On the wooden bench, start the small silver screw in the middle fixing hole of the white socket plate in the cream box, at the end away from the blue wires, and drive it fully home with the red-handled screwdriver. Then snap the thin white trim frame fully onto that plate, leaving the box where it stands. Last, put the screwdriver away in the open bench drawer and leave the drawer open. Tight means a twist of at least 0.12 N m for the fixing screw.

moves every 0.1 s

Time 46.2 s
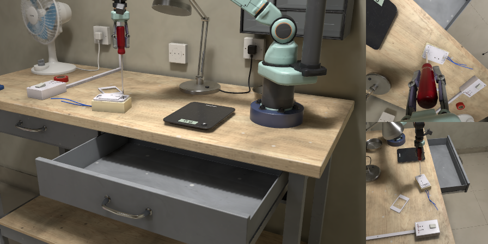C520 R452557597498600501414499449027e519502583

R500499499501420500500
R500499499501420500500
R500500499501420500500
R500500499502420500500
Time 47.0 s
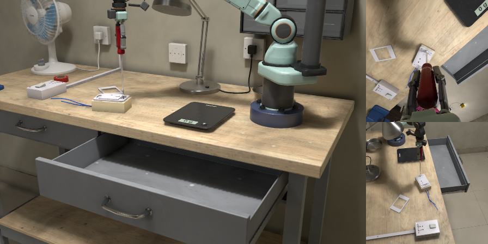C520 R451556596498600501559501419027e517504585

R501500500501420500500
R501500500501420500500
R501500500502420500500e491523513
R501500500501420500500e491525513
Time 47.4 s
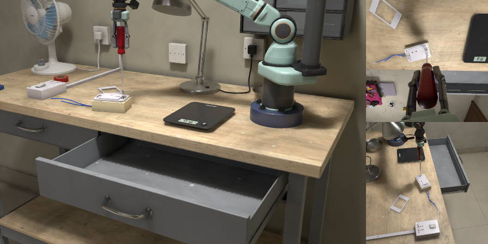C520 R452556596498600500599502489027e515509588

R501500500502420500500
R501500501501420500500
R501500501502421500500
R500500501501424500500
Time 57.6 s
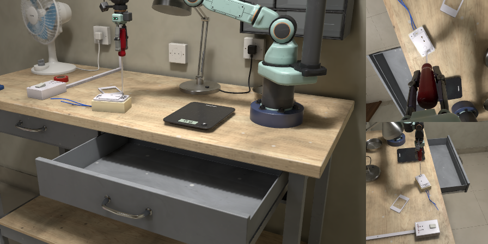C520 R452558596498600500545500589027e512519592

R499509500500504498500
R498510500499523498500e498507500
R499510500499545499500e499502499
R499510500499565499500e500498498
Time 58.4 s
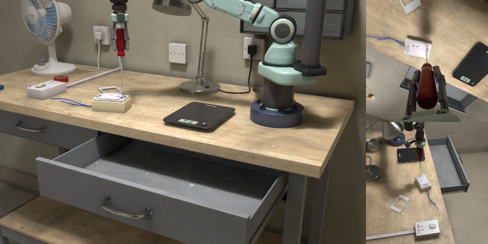C520 R451558596499600500599501517027e513515591

R500510501499581499500
R501510501499581499500
R501510501499581499500
R501510501499581498500
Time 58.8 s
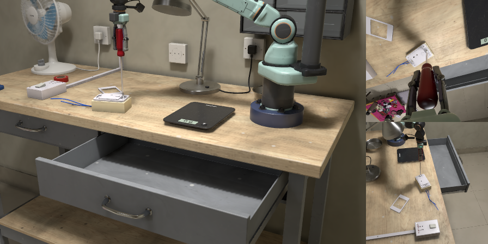C520 R451558596498600500579502439027e515508587

R501510501499581498500
R501510501499581498500
R501510500499581499500
R501510500499581499500
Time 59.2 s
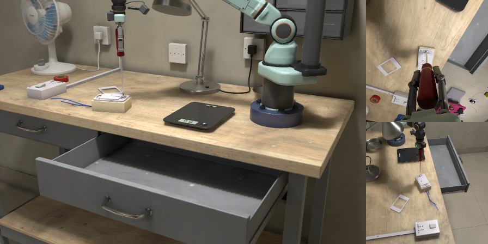C520 R451558596499600501508501400027e517504585

R501510500499581499500
R501510499499581499500
R501510499498581499500
R501510499498581500500
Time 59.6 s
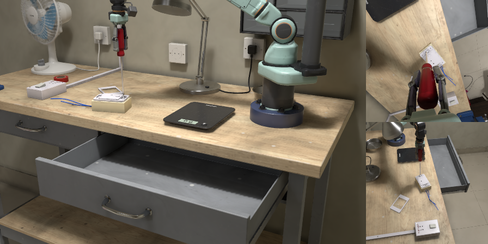C520 R451559596499600501432500427027e518503583

R501510500498581500500
R501510500499581500500
R501510500499581500500
R501510499499581500500
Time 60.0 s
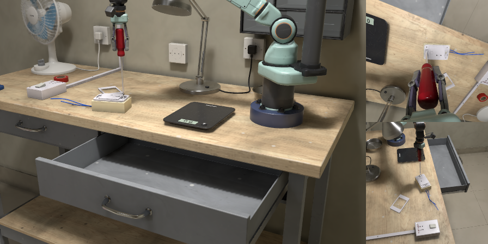C520 R451559597499600501400499501027e517504583

R501510499499581500500e495508500
R501510499499581500500
R500510500499581500500
R500510500499581500500
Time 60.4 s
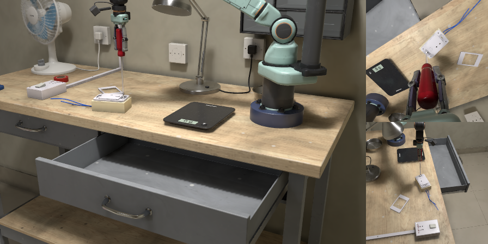C520 R451559596499600501433499574027e516506582

R500510500499581500500
R500510500499581500500
R500510499499577500500
R500510499500557499500
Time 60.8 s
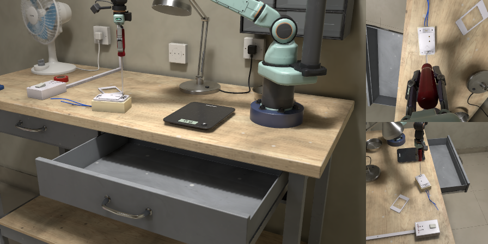C520 R451559597499600500509500600027e513511580

R500509499500535499500
hold
hold
hold
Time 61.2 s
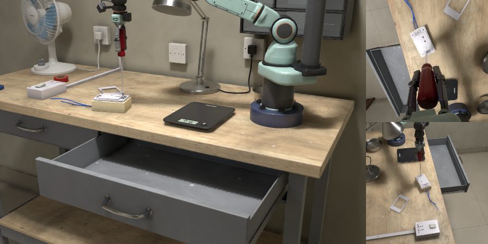C520 R451559597499600501538500593027e512513579

hold
R500509500500489499500
R500509501500479499500
R500505501500478500500
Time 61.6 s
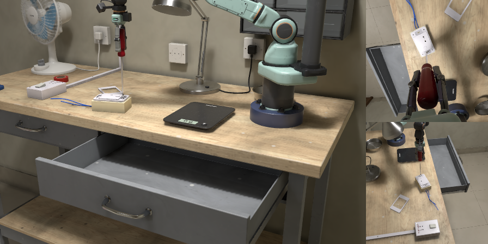C520 R451559597499600500531500595027e512513580

R501500500500483500500
R501497500500483500500
R500495499501480500500
R500493500500482500500
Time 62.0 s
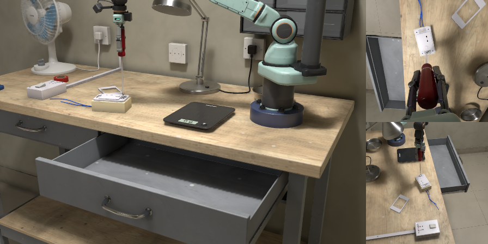C520 R451558597499600500512500599027e513511580

R500492500
R500494500500494500500
hold
hold
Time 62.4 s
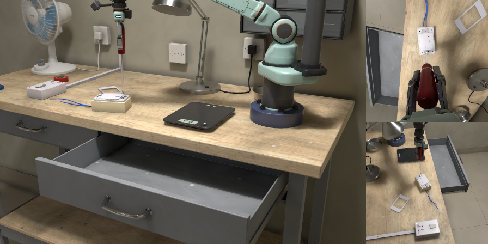C520 R451557597499600500501500600027e513510580

hold
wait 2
R500499500500499500500
R500500500500497500500
R499500501500493500500
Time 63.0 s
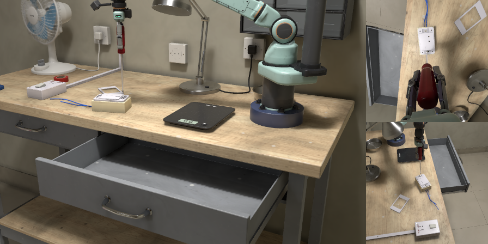C520 R451556596499600501500499600027e514510580

R499500501500488500500
R498499501500482500500
R497499501500477500500
R496499502500472500500e499502502
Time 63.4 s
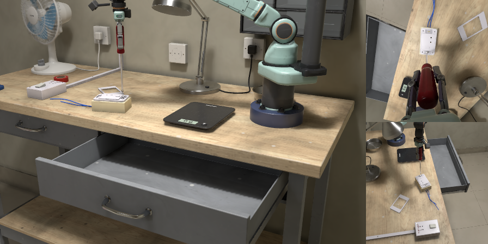C520 R451556597499600500481499598027e514509580

R496499502500467500500e498504502
R495500502500461500500e498505503
R495499502500456501500e498505503
R495500502499452500500
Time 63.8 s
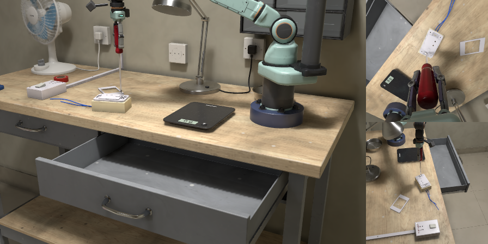C520 R449556597498600500444499583027e513511581

R495499502499448500500
R494499502500443500500e497508505
R494499502500439500500e496510504
R494499502500435500500e495512504
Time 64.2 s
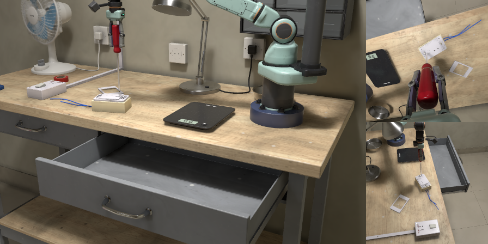C520 R448556598499600499408500538027e512513582

R495500502500432500500e495514505
R495500501500429500500e494516506
R495500501500425500500e493521506
R496500500500424500500e493524508
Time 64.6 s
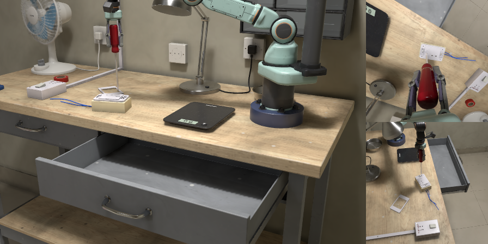C520 R446556598500600498406500465027e511517584

R498500500500427500500e495519508
R500500500500433500500e497511505
R500500499500439500500e499505502
R500500499500441500500e499504500
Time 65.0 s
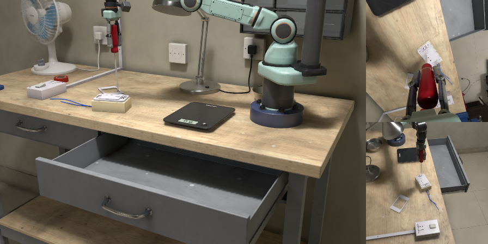C520 R446556598501600499451500413027e510522586

R500500499500441500500e500499499
R500499499500449500500e498507499
R500499499500458500500e496516498
R500499499500464500500e497509498
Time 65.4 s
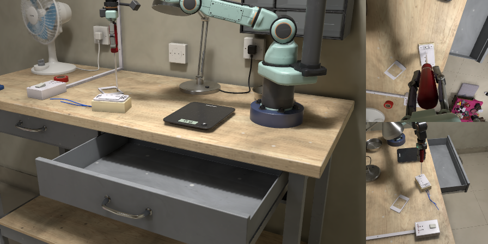C520 R446556598501600500502500400027e509524586

R500500500500460500500e501495497
R500500500500448500500e503487499
R500500500501436500500e506480501
R501500499501428500500e507478502
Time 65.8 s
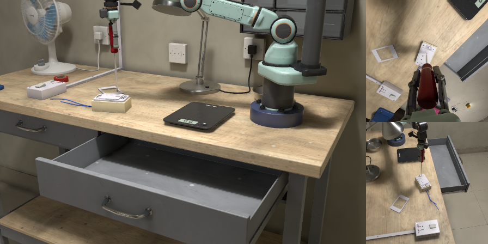C520 R446556598501600501552500415027e510522586

R503500498500425500500e509476503
R504500498500425500500e509477503
R505500498500427500500e508480503
R506500498500430500500e507483502
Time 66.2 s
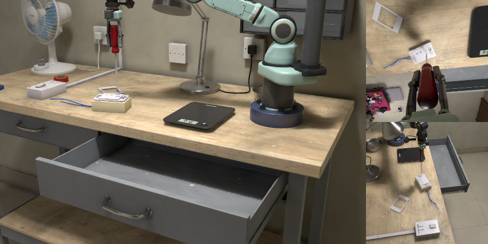C520 R447556597500600502597500476027e512515587

R506500498500434500500e507486502
R506500498500438500500e506488502
R506500499500442500500e505490502
R506500499500445500500e504492502
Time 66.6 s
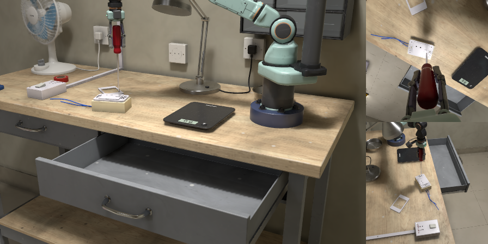C520 R448556597499600502592500540027e514511587

R506500499500450500500e504493502
R506500499500454500500e503494502
R506500500500459500500e503495501
R505500500500464500500e502496501
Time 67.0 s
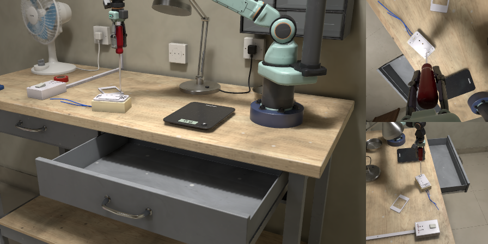C520 R450556597498600501563500578027e515509588

R505500500500469500500e502497501
R504500500500475500500e501498501
R503500500500480500500e501498501
R502500500500486499500e501499501
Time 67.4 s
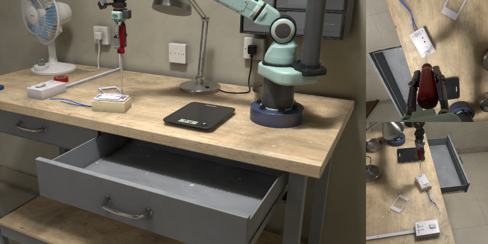C520 R451556597498600501540500592027e516509588

R501500500500491499500
hold
R500500500500498500500
hold
hold
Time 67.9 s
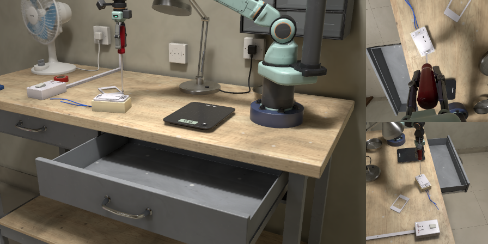C520 R451556597499600501534500594027e516508588

hold
R501502500
R502504501
R502506501
R501506501
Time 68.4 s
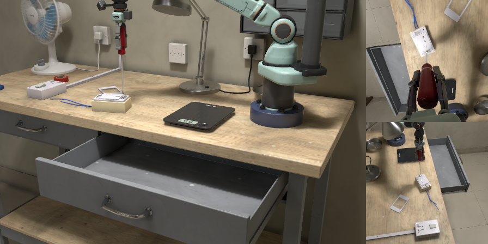C520 R452557597498600501534500594027e516508588

R500506500
R500506500
R499507500499500499500
R499508500499504499500
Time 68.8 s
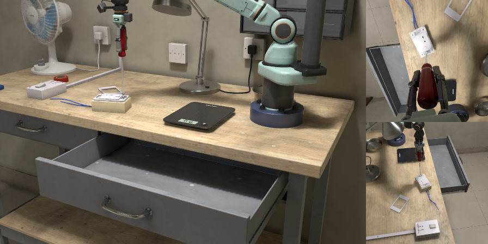C520 R452559597498600501534500594027e516508587

R499507500499523499500
R500507499499545499500
R501507499499564499500
R501507499499575499500
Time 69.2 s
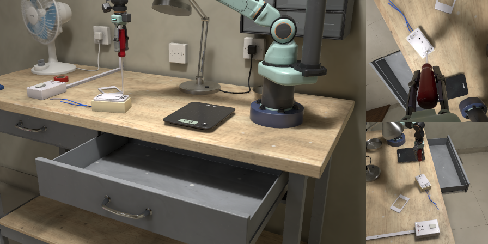C520 R452559597499600501563500578027e516507586

R502507499499579499500
R501507499499580500500
R501507498499580500500
R501507498499581499500
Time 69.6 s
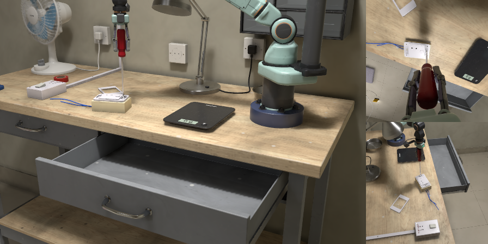C520 R452559597499600500600501508027e518503584

R500507498499581499500
R500507498499581499500
R500507499499581499500
R500507499499581500500
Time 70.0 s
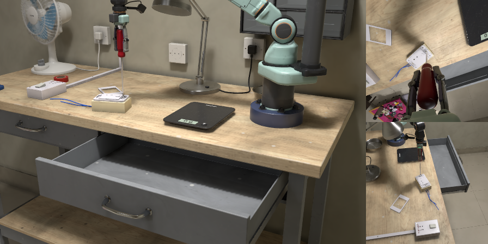C520 R452559596499600500573501432027e518502583

R500507499499581500500
R500507499499581500500
R500507500499581499500
R500507500499581499500
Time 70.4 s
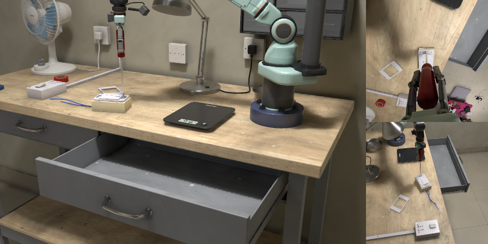C520 R451559596499600501499501400027e518503583

R499507500499581499500
R499507500499581499500
R500507500499580500500e488521495
R500507501499581500500e487523495
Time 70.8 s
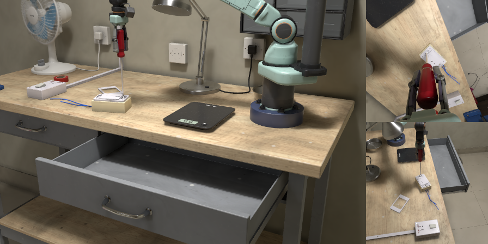C520 R451559596500600501426500433027e515507582

R500507501499581500500
R500507501499581500500
R500507501500581500500
R500507501500581500500
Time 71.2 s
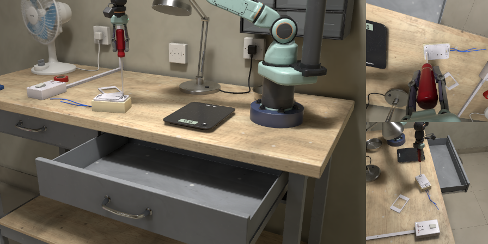C520 R451559597499600500400499509027e512513580

R500507501500581499500
R500507500499581500500
R500507500499580500500
R501507500500581500500
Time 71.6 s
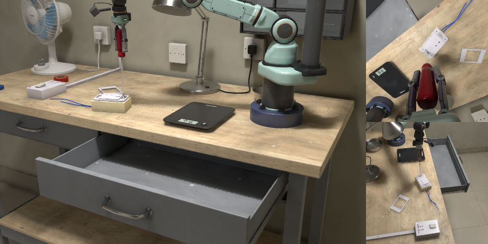C520 R451559597499600500439500579027e510519579

R501507500500581500500
R501507500500577500500e498506499
R500507500500558499500e499503500
R500507500500535499500
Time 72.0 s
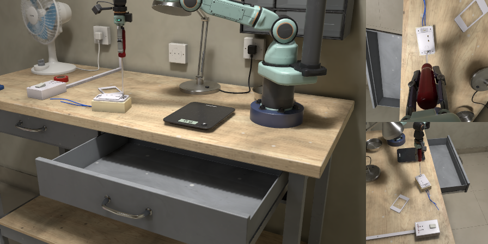C520 R452559597499600500513500599027e509520578

hold
hold
hold
hold
